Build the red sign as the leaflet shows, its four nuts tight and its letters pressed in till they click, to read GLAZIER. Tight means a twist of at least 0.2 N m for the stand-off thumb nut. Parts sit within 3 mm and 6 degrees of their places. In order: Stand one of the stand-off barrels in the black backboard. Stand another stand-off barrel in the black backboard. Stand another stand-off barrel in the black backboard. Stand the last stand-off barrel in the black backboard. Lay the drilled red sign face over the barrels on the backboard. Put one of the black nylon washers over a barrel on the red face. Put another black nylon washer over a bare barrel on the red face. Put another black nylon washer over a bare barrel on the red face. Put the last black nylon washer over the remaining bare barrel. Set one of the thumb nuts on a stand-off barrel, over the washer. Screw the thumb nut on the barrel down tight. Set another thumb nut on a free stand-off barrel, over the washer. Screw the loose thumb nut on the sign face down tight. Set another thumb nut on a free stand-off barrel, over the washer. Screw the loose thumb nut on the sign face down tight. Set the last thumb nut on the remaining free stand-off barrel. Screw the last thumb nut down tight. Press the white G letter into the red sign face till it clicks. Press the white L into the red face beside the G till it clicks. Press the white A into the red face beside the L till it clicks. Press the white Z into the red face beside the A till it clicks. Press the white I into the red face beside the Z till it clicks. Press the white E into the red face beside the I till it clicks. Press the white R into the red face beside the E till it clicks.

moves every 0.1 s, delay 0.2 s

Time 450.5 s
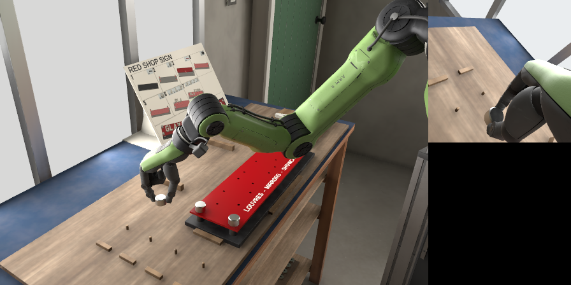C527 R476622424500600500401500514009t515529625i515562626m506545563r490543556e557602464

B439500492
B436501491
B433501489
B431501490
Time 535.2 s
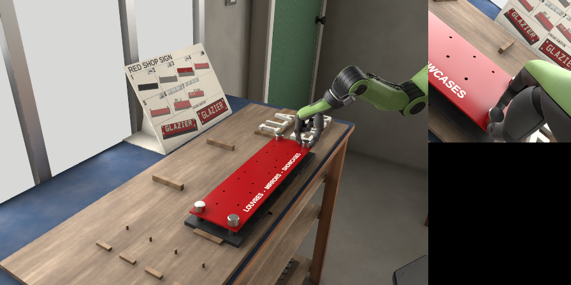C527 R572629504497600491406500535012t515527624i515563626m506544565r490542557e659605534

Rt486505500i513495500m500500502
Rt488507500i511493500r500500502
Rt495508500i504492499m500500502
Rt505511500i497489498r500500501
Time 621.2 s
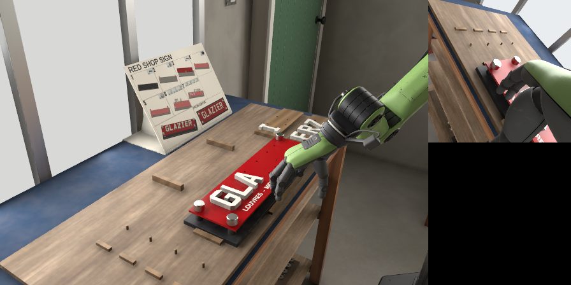C527 R548619423500600500400500500081t515499625i524595626m506594625r490541566e613602481

R501499503 B470502443
B466502436
B463502431
R501499500 B461503427
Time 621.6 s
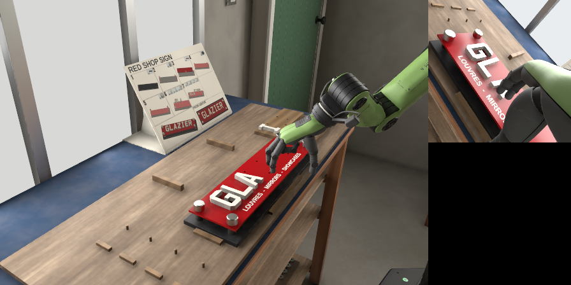C527 R550619453500600500401500513081t515499625i524595626m506594625r490541566e621602500

R501499501 B460503425
B461503427
B463502430
B466502436
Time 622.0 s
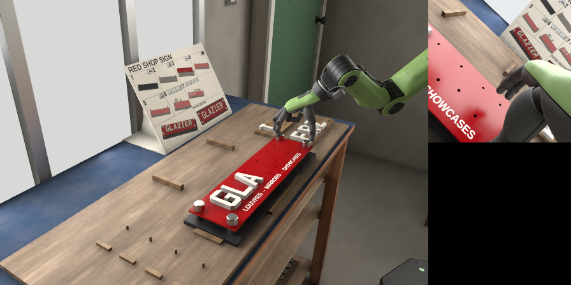C527 R563619501500600500406500535081t515499625i524595626m506594625r490541566e642602531

B469502442
B474501451
B480501463
R498500498 B486501474
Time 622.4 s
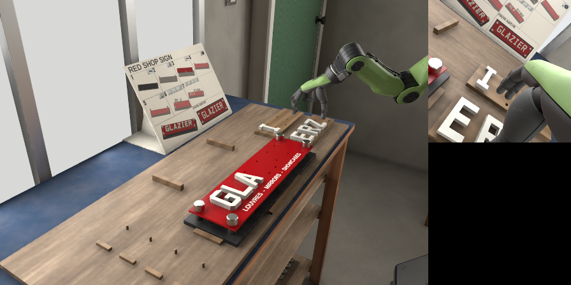C527 R585619545500600500416500555081t515499625i524595626m506594625r490541566e671602558

B492501486
hold
R499500499
hold
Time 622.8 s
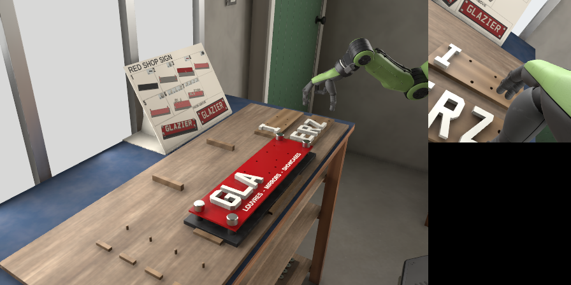C527 R594618556500600500420500560081t515499625i524595626m506594625r490541566e678602562

hold
hold
R499520502500498500500
R498539503500497500500
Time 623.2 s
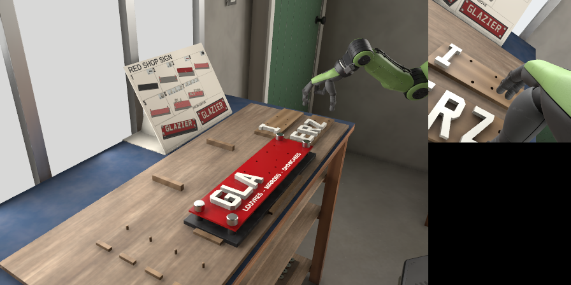C527 R593619556500600500420500560081t515499625i524595626m506594625r490541566e678602562

R499541502500496500500
R500531501500496500500
R501517500
R500506499
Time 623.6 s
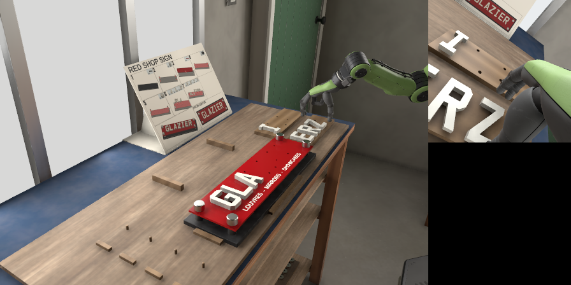C527 R593631557500600500418500557081t515499625i524595626m506594625r490541566e682605562

hold
hold
hold
hold
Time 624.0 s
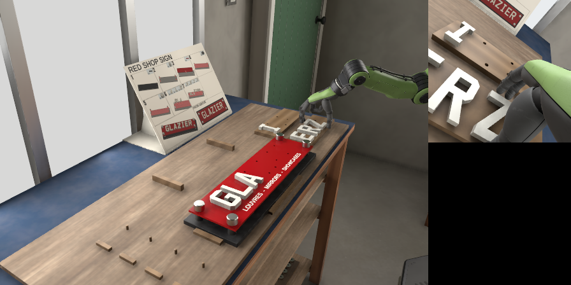C527 R593636557500600500417500555081t515499625i524595626m506594625r490541566e684606562

hold
R500499499
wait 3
Rt500508500i500492500m500492500
Rt500503500i499499500m500498500
Rt500514501i499494501m500493500r500500498
Rt500504500i500496500m500495500r500499500
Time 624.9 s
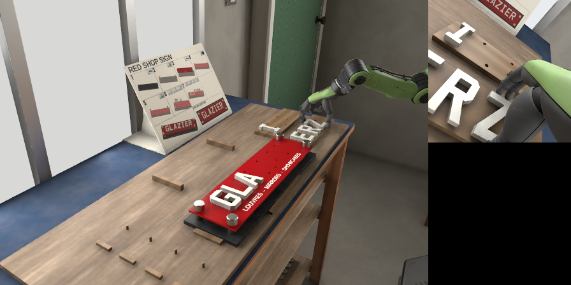C527 R593636557500600500417500555072t515503625i524590626m506590625r490541566e684605562

Ri500497500r500500501
Rt500502500i500502500m500497500r500500501
Rt501518499i499497500m500493499r500501498
Rt502531496i499488500m500487498r500500497
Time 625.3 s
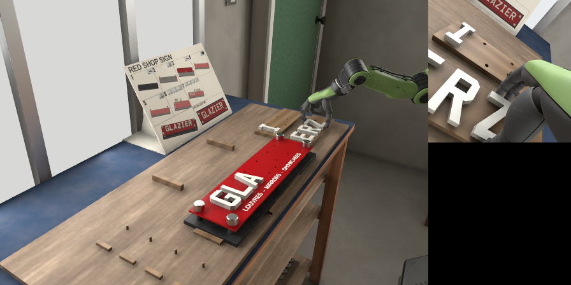C527 R593636557500600500417500555068t515505625i524588626m506587625r490540566e684605562

Rt502532495i499486499m500484497r500500497
Rt501532494i499484499m500481496r500500497
Rt501530495i499485499m500482497r500500497
Rt501527496i500487499m500483497r500500497
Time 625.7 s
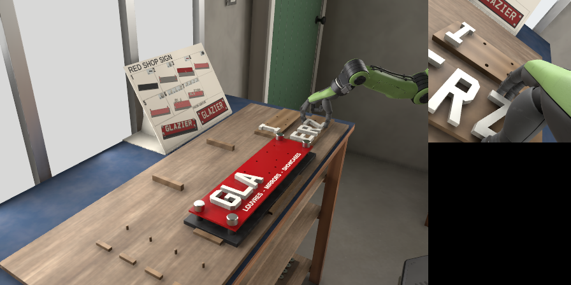C527 R593636557500600500417500555064t516509625i523588626m506588625r490541562e684606562

Rt501524497i500489500m500485498r500501497
R500496500t500519498i500492500m500488498r500501497
R500490500501500500500t500517499i499493500m500489499r500501497
R500478501501501499500t500515499i499494500m500490499r500501498
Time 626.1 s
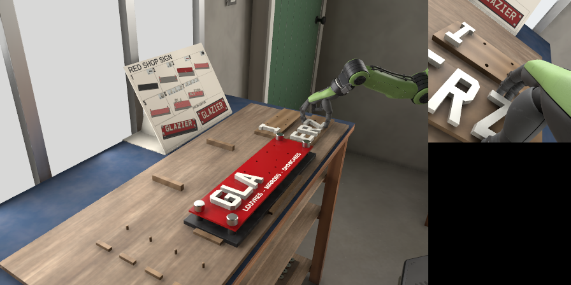C527 R593635557500600500417500555065t515508625i524588626m507588625r490541558e683605562

R500464502501504499500
R500463509500509500500t500518499r500501499
R499474521500513500500t500519498i500493500m499489498
R498487529500516500500
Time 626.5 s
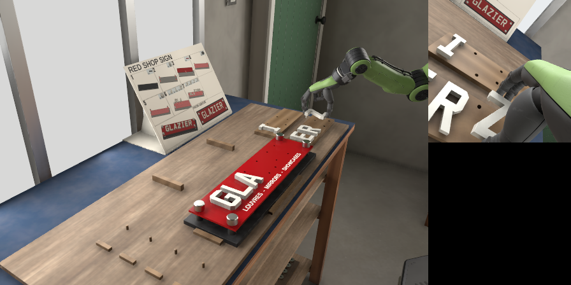C527 R593622558500600501421500561065t515508625i523588626m507587625r490543556e679602563

R498495532500517500500
R499499533500516500500m500489499
R499500533500516501500
R500499526500513501500t500518499
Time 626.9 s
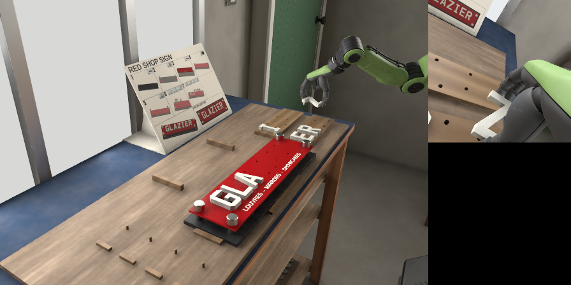C527 R592619570501600500436500577065t515508624i523588626m506587625r490543556e676598567

R501499513500506500500
hold
hold
hold
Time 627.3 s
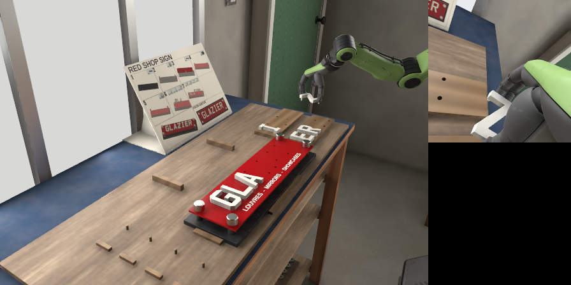C527 R592619579500600500448500585065t515508624i524588626m506587625r490543556e675595571

hold
R500500500
R500500500500500500500
hold
R500500500
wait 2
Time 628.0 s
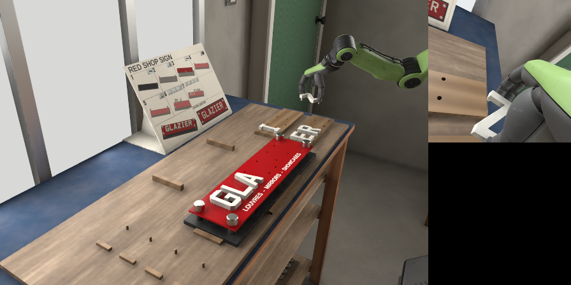C527 R592619579500600500448500585065t515508624i524588626m506587625r490543556e675595571

B500500501
B503500507
B508500519
B514500530
R498501497 B519501538
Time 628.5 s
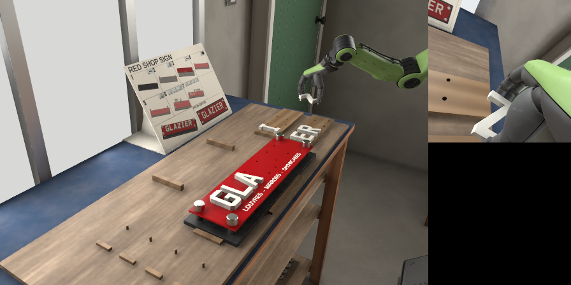C527 R590619575500600500446500584065t515508624i524588626m506587625r490543556e673595570

B524501546
B528501553
B530501558
R499500499 B531501563
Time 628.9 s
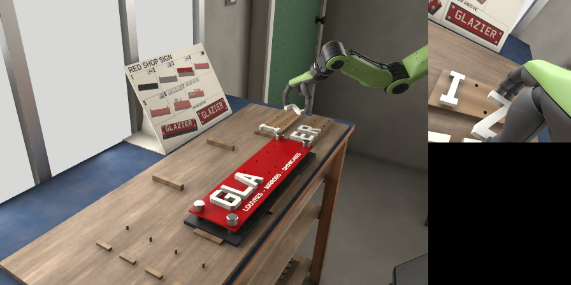C527 R567619541500600500431500573065t515508624i524588625m506587625r490543556e650595550

B532501565
B532501565
R501499499 B530501563
B527501558
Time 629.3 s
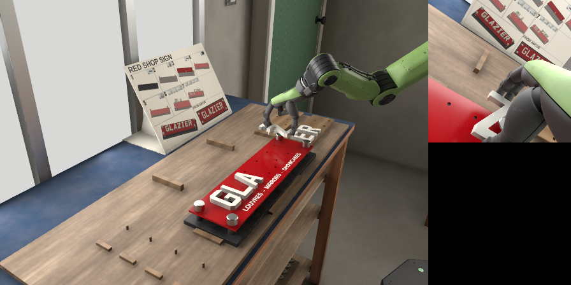C527 R548619495500600500417500556065t515508624i524588625m506587625r490543556e627595522

B523500549
B518500539
B513500530
R501499501 B508499519
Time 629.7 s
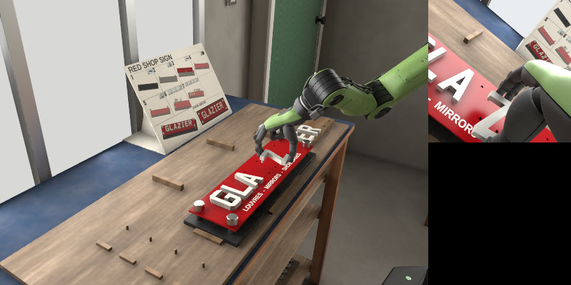C527 R541619459500600500409500542065t515508624i524588625m506587625r490543556e614595498

R501500501
R500500502
hold
hold
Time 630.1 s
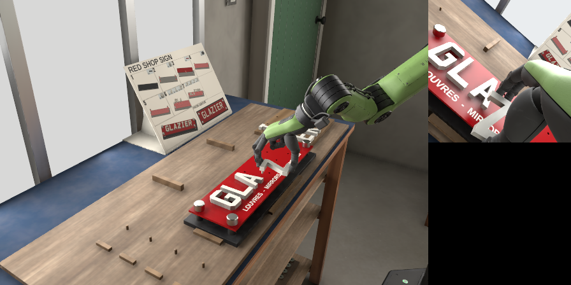C527 R540619453500600500408500540065t515508624i524588625m506587625r490543556e612595494

hold
hold
R501499500
hold
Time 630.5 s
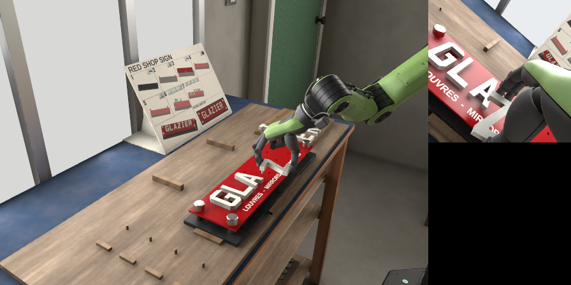C527 R540619452500600500408500540065t515508624i524588625m506587625r490543556e612595494

hold
hold
R493500509500506500500 B500500500
R485500519500511500500
R482499523500513500500
